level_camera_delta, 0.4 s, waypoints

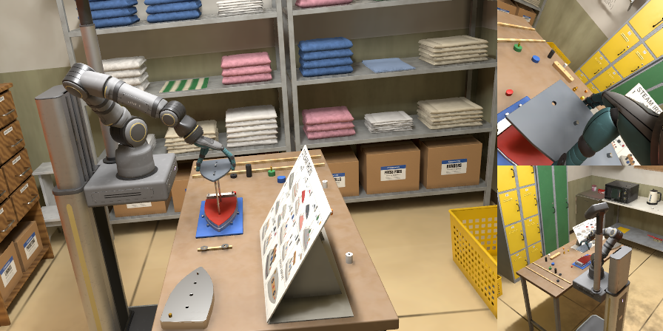R -153 556 1436, 0 100 0, 100 0 1, 81, tips 13 -17 100, 18 94 101, 4 92 104. Base. Camera 728, -3 36 93, 100 9 0

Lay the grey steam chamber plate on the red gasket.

R501500501t498506502i499493503m500495501 B500500500
